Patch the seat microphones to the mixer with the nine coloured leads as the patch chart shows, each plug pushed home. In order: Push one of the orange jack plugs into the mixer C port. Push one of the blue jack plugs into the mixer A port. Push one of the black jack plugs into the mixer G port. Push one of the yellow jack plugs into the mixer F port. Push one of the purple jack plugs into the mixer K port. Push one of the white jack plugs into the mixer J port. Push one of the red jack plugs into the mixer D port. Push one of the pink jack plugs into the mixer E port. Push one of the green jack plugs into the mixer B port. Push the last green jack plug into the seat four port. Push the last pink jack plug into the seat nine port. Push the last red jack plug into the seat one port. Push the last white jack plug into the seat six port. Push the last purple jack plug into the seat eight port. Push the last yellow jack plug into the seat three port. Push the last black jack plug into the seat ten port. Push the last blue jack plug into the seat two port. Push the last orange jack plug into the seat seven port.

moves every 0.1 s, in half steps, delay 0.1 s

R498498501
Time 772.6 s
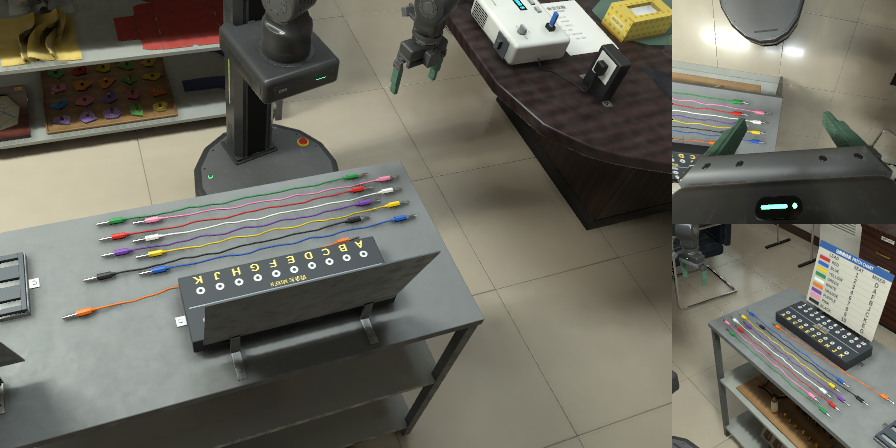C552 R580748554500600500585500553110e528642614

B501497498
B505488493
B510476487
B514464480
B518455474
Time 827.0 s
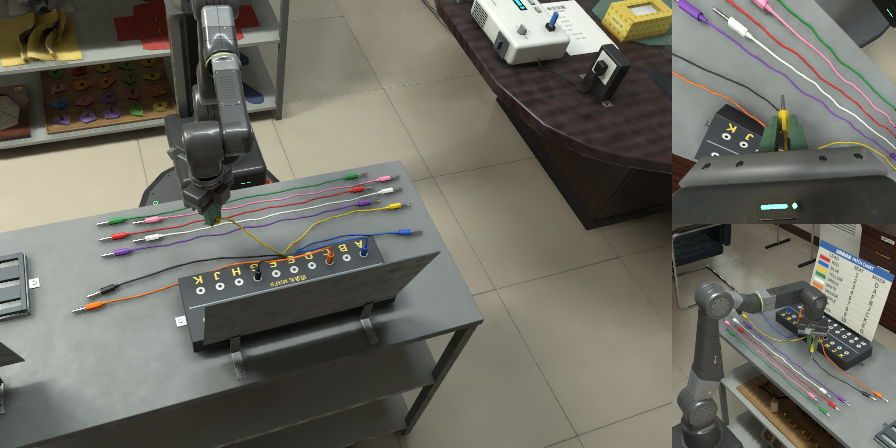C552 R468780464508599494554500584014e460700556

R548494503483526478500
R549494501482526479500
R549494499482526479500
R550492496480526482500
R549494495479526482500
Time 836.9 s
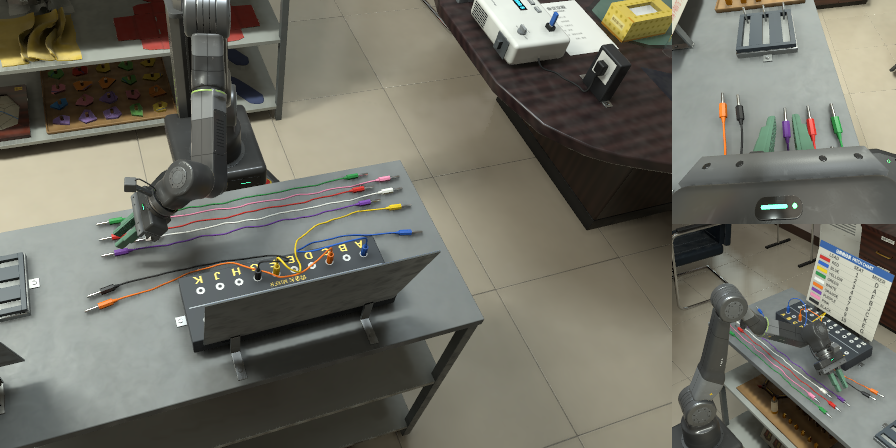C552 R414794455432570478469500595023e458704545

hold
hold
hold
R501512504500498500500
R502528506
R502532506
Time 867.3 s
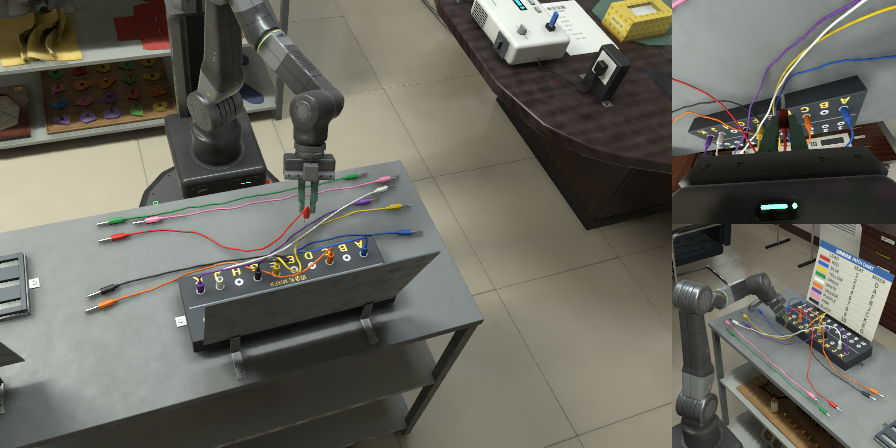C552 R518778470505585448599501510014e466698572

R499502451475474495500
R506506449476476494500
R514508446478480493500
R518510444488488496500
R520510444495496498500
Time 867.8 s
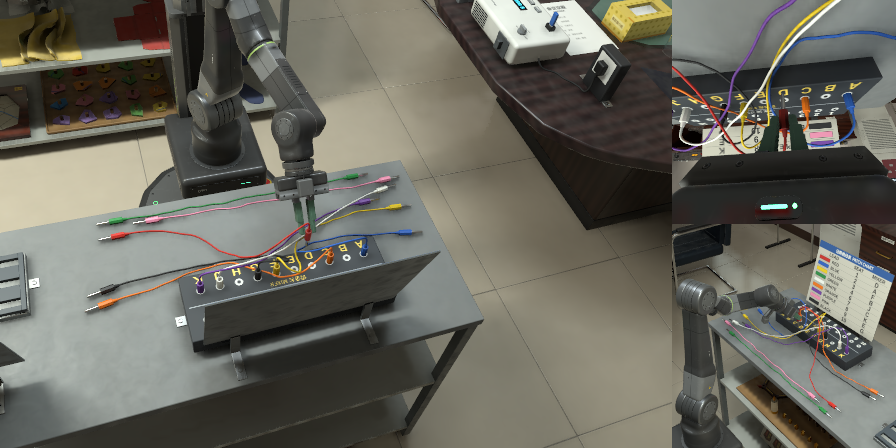C552 R519779456521572434595500531014e466698569

R515510454
R511506466
R505502483
hold
hold
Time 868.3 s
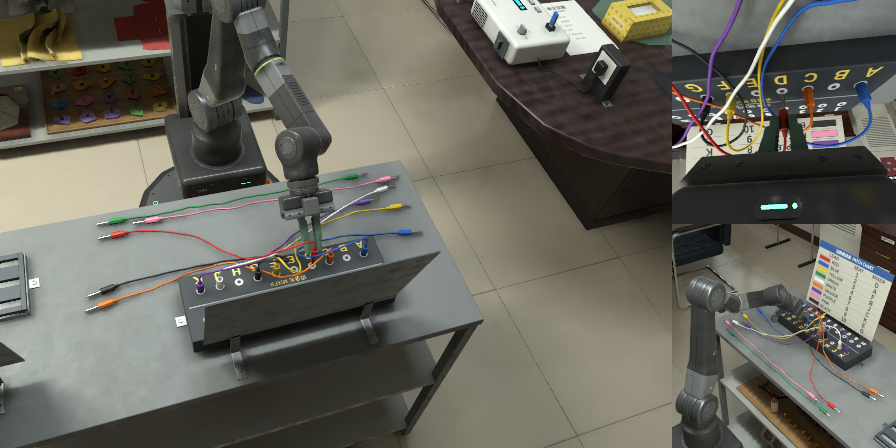C552 R523781447522571433595500532014e472701560

hold
R499500503501500502500
R499504503503500501500
R499506503
R498508501
R498514501
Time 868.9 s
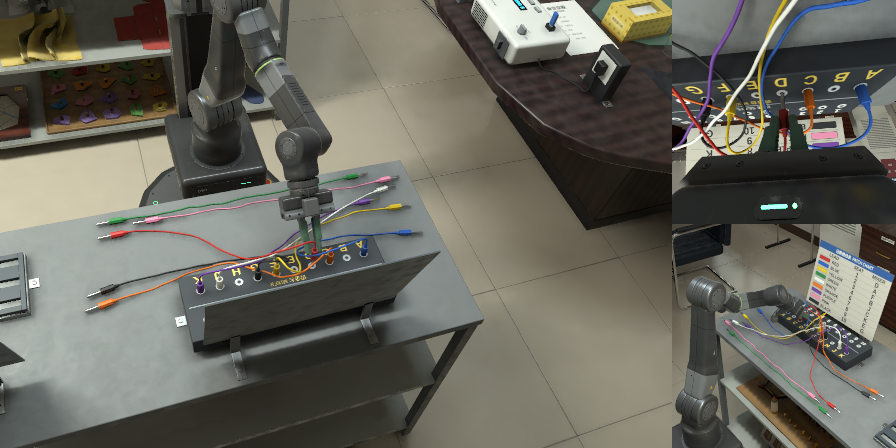C552 R522782447522572434595500532014e472701560

R499522503
R499528503
R498532501
R498538501
R499538503
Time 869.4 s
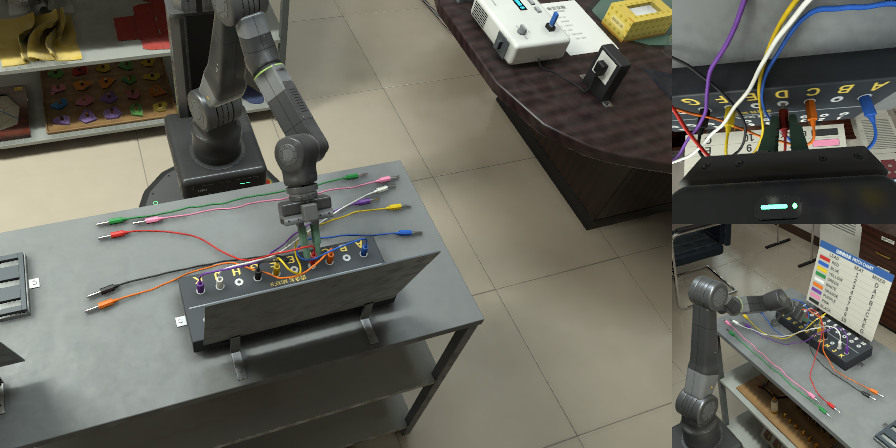C552 R522787447522571433595500532014e473702558

R498532501
R498516501
R498506501
R498496501
R498494501
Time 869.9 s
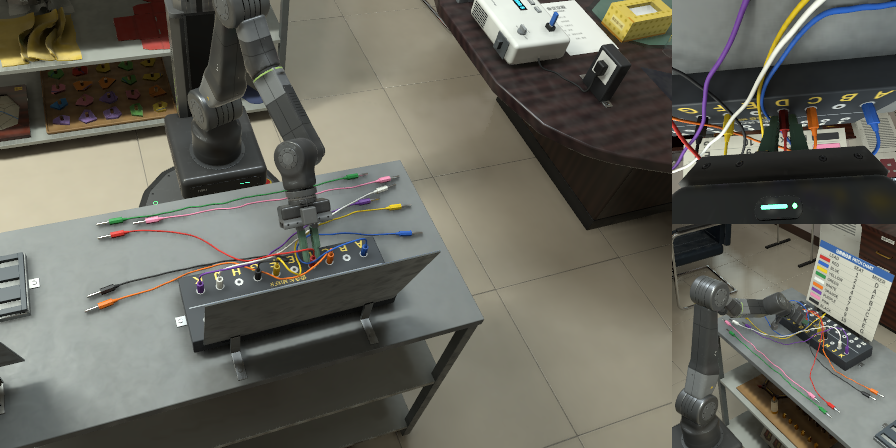C552 R522790447523571433595500532014e474702557

hold
hold
R499494503498500501510
R499494503498500501509
hold
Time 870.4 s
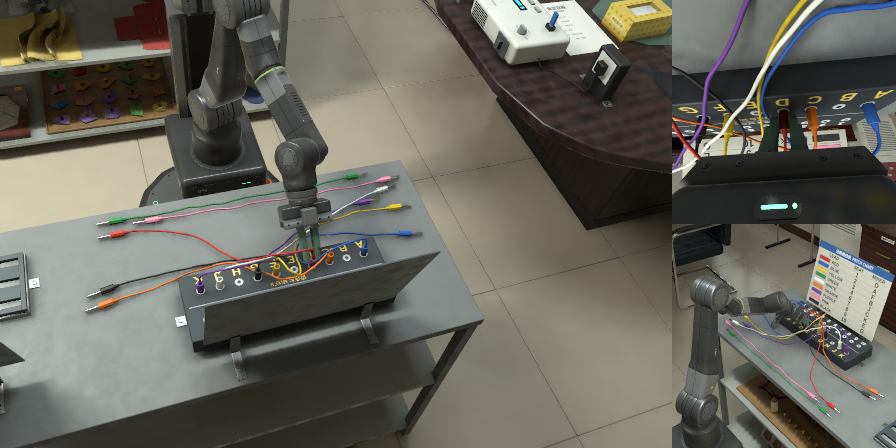C552 R522790447522572434595500532014e474702557

hold
R498500501
hold
hold
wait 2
R495486515
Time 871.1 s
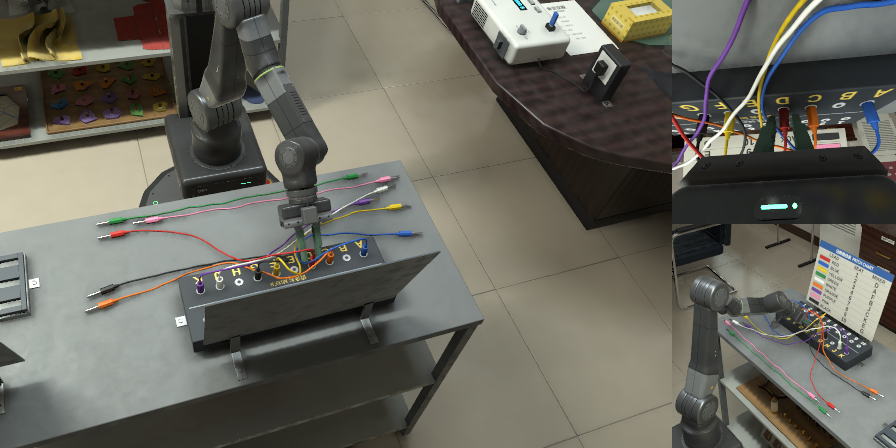C552 R522789447522572434595501532023e474702557

R490470529502498499500
R483458540510492503500
R479456548517482506500
R479460557522476509500
R476466562524474512500
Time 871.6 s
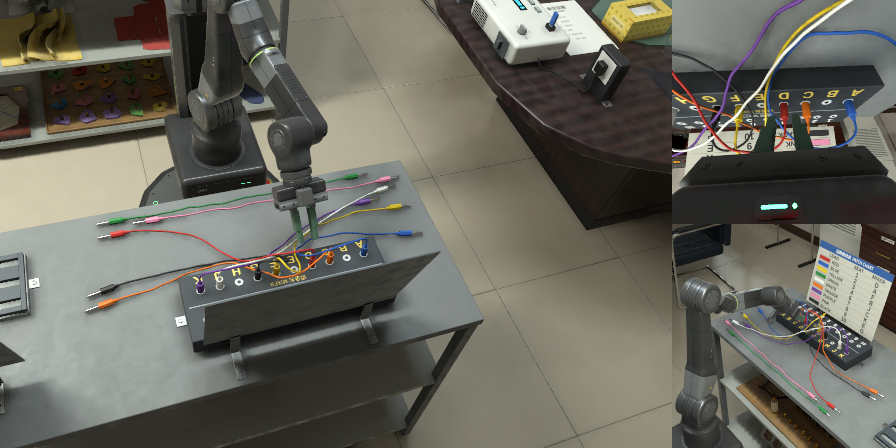C552 R519781456525578442592500540023e468699565

R471474560525472514500
R463480554525472514500
R448486543525474516500
R437490532523474517500
R432494523521472518500
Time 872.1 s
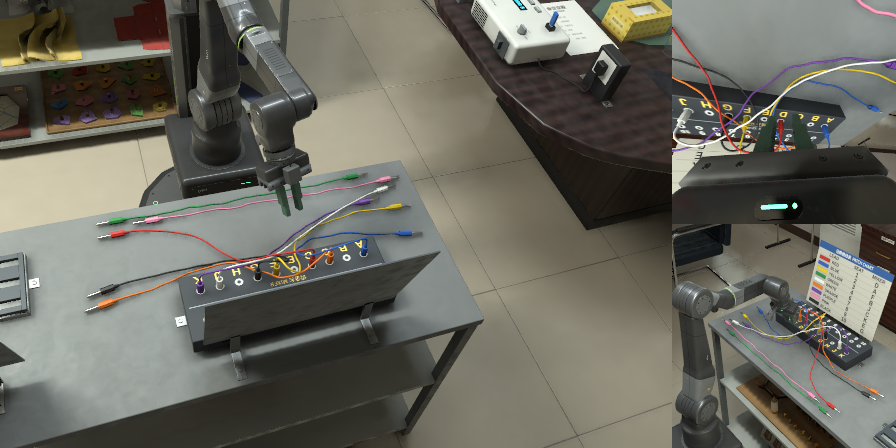C552 R508775470525591467579501561023e461698573

R430496518522472520500
R428498514520474520500
R428498512518474521500
R426498513517474523500
R427498510517474523500
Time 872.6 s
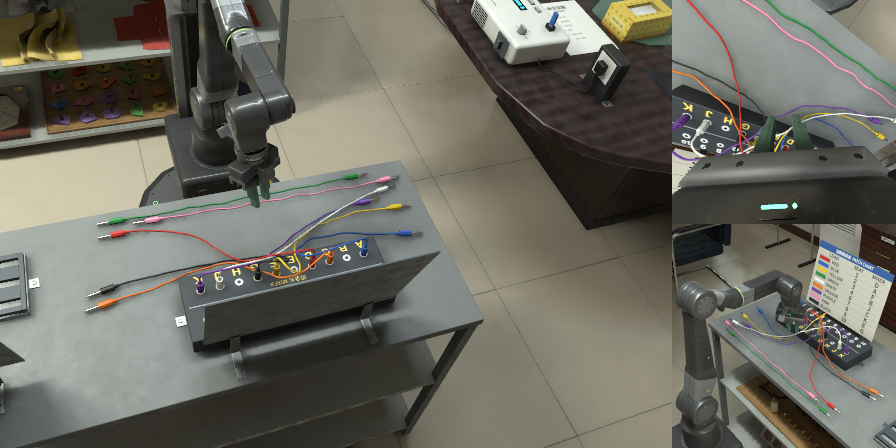C552 R490774475514598489561500579023e460698570

R428500507515474524500
R427500506513474525500
R427500506512474527500
R429500505512474527500
R429502505510472526500
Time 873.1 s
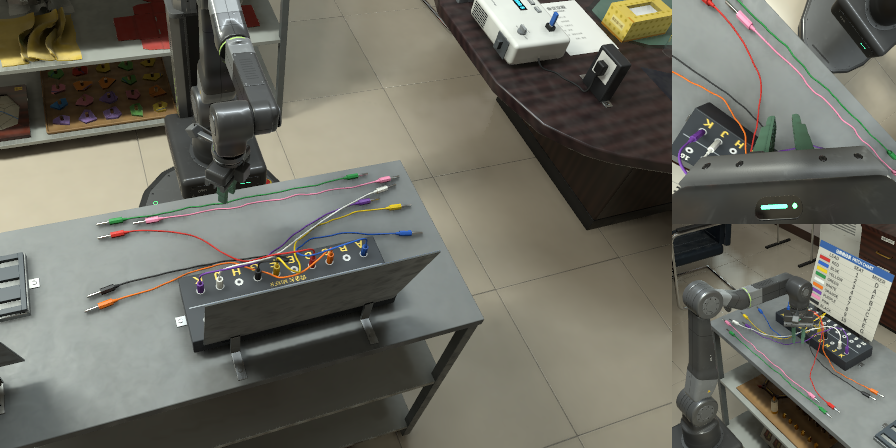C552 R471774477492600503540500592023e461699565

R429502505508472527500
R430502507508474527500
R432502506506474528500
R431504504504474528500
R431506504502474529500
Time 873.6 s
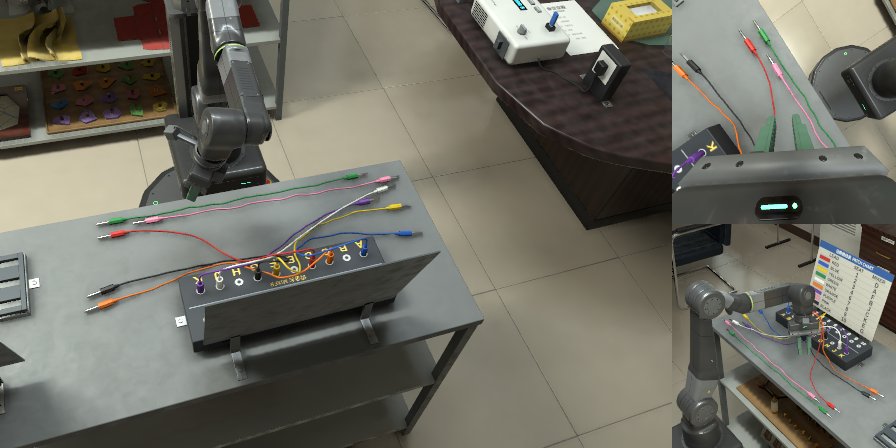C552 R452775478468594505516500599023e460699563

R432510506502474527500
R434512505500474528500
R436518505498474529500
R440526505498474529500
R453538505497474527500
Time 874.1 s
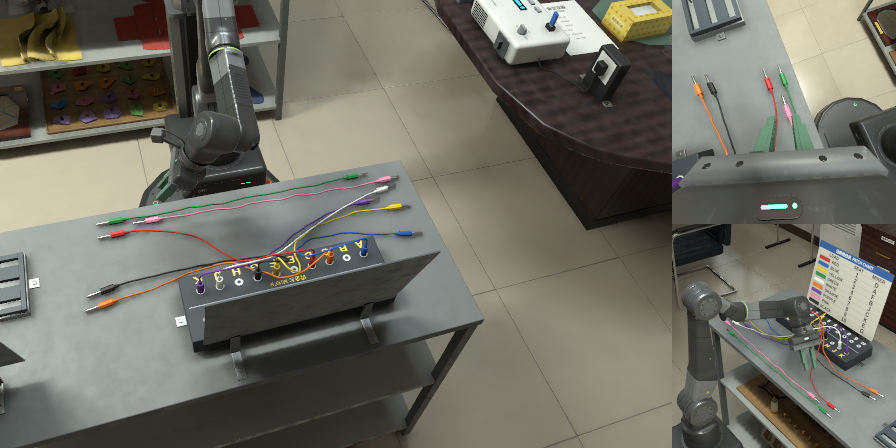C552 R434779479444583495491500600023e459698566

R465550502495474525500
R482556503493476522500
R494556502495482517500
R500544500497490510500
R500532500
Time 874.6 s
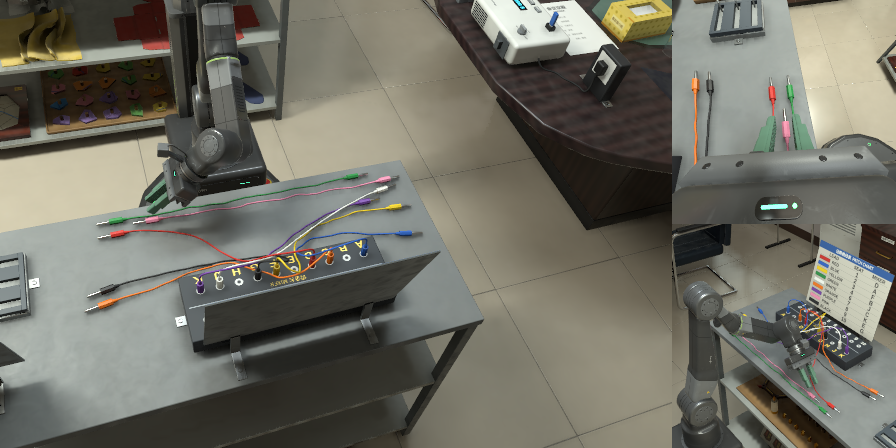C552 R428792479432570480472500596023e459698565

R501516502
R501506502
hold
hold
R501514502500498500500
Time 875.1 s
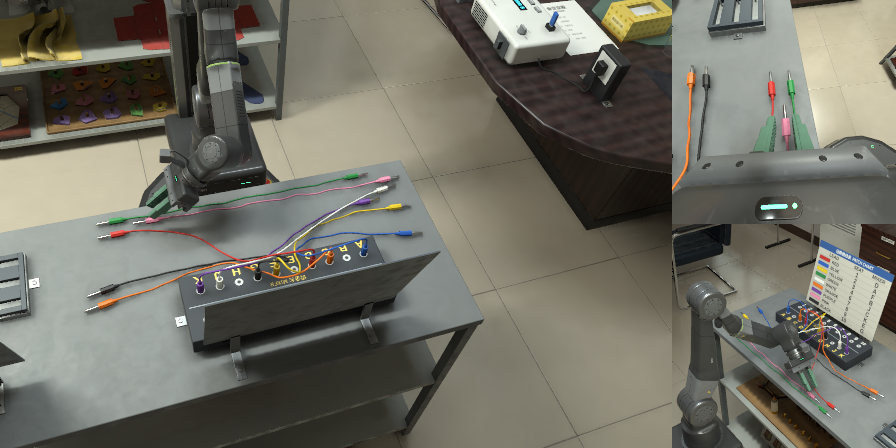C552 R428796479431570479471500596023e460699563

R501528504500496500500
R501532502
R501528502
R501524502
R499516503
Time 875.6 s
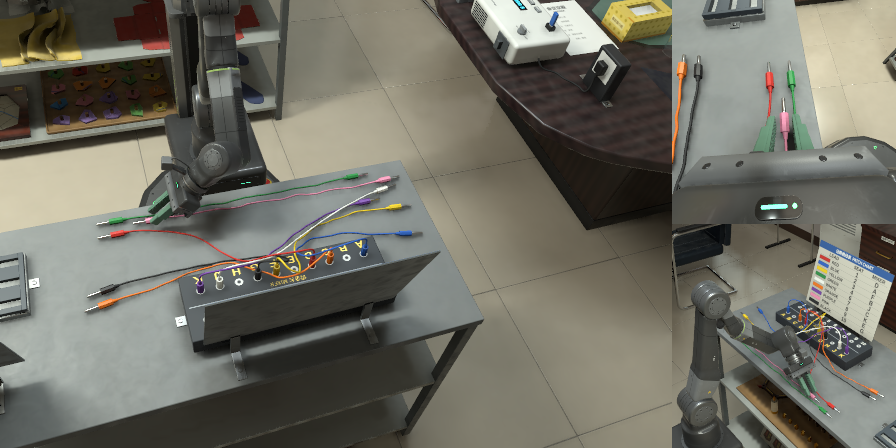C552 R428803480432570478469500595023e461700559

R498508501
hold
R500500500500500500477
hold
hold
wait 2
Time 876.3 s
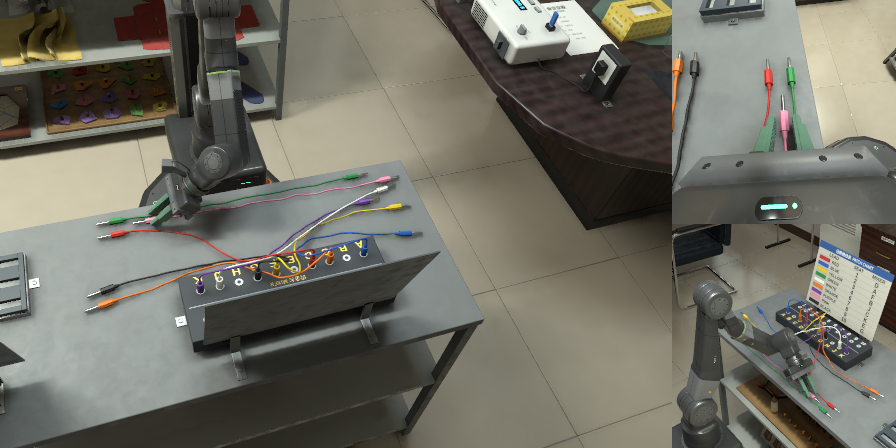C552 R428804480432570478469500595017e461700557

hold
hold
hold
R503482501
R505464502499502498500
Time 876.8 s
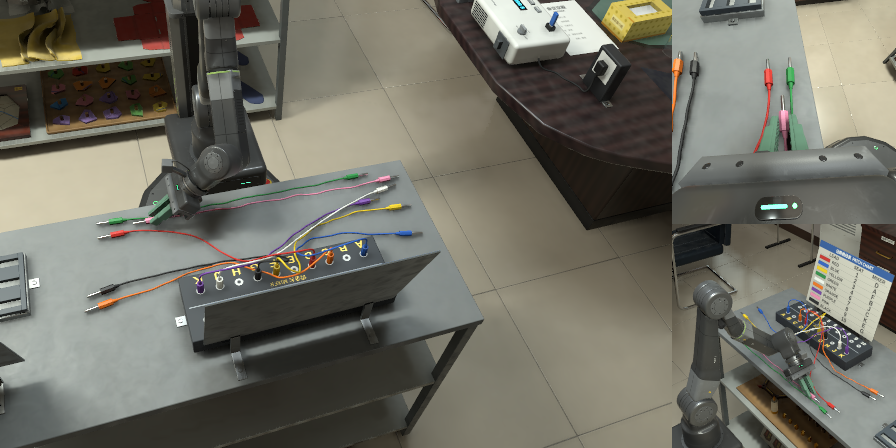C552 R428804480432570478469499595014e461700557

R507450506503510490500
R507446506506520481500
R513446506505526475500
R520448508505526475500
R530454506504526475500
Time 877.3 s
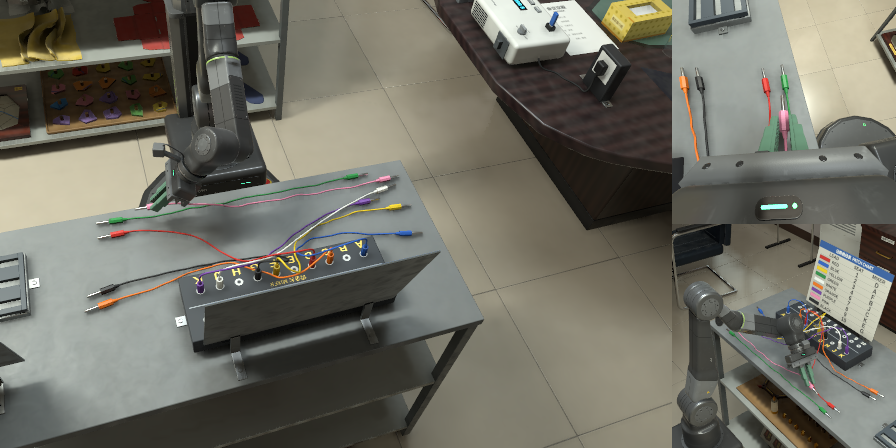C552 R430791481441580490484501599014e459698565

R537460503503526473500
R547468500502526471500
R551474500500528472500
R557480498499528475500
R559484497497526474500
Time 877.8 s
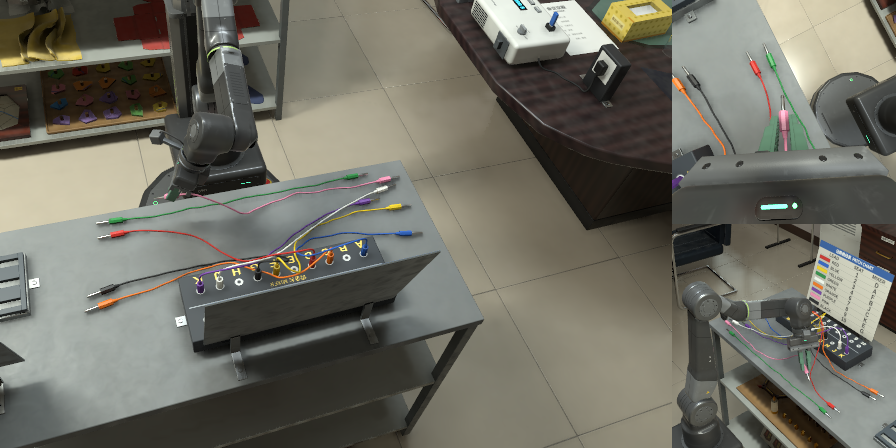C552 R442781481461592503509500600014e459698566

R561488497497526474500
R561490497494526472500
R563492496492526473500
R563492496490526474500
R564494495490526474500
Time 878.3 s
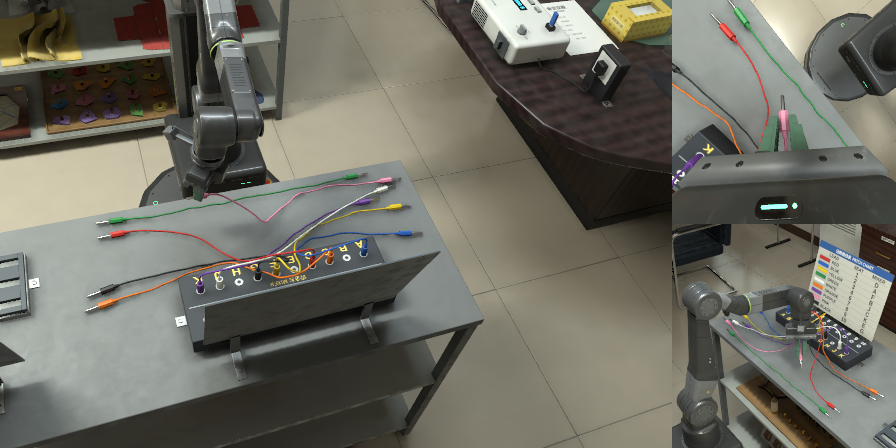C552 R459779480486599504533501595014e459698566

R564494495491526476500
R564494493489526476500
R565496491487526475500
R565496491485526476500
R564494489483526478500
